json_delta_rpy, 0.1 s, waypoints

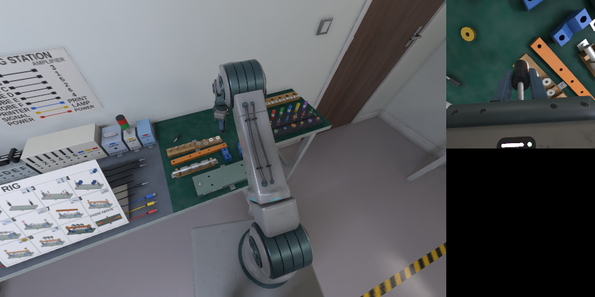R 665 42 120, 0 -1 -100, -90 44 -1, 26. Base. Head -9 52. Camera -2 139 772, 61 -9 -78, -15 -99 0

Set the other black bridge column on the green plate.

{"arm": {"position": {"x": -60.5, "y": 32.2, "z": -1.0}, "rotation": {"roll": 0.1, "pitch": 0.0, "yaw": 36.8}, "grip": 0.00}, "base": {"forward": -0.4, "left": 0.0, "turn_left": 0.0}, "head": {"pan": 0.1, "tilt": 0.0}}
